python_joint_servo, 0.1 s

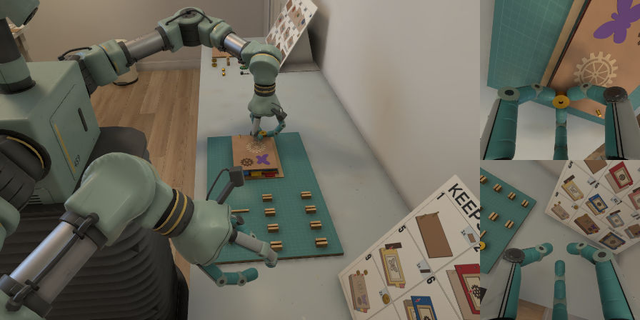R joints 115 77 -95 133 -137 90 -58, 481 -353 182, 70 1 -71, 0 -100 -1, 27, tips 0 -22 146, 18 10 146, -19 11 146. L joints 104 33 -110 85 -105 95 -104, 559 199 36, -1 -1 -100, -57 -82 1, 23, tips 0 21 132, 15 -8 132, -19 -8 132. Torso joints 224. Base. Camera 442 -667 626, 4 79 -62, 100 -7 -2
right.servo_j([2.010, 1.351, -1.656, 2.329, -2.385, 1.571, -1.007])
right.gripper.move(0.027)
right.move_thumb(0.000, -0.022, 0.146)
right.move_index(0.018, 0.010, 0.146)
right.move_middle(-0.019, 0.011, 0.146)
left.servo_j([1.817, 0.573, -1.912, 1.485, -1.831, 1.654, -1.822])
left.gripper.move(0.023)
left.move_thumb(0.000, 0.021, 0.132)
left.move_index(0.015, -0.008, 0.132)
left.move_middle(-0.019, -0.008, 0.132)
torso.move(0.224)
base.move(0.000, 0.000, 0.000)

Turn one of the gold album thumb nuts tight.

right.servo_j([2.010, 1.352, -1.656, 2.330, -2.385, 1.571, -1.008])
right.move_middle(-0.018, 0.011, 0.146)
left.servo_j([1.845, 0.571, -1.911, 1.483, -1.821, 1.682, -1.824])
left.gripper.move(0.035)
left.move_thumb(0.000, 0.026, 0.132)
left.move_index(0.022, -0.013, 0.132)
left.move_middle(-0.023, -0.012, 0.132)
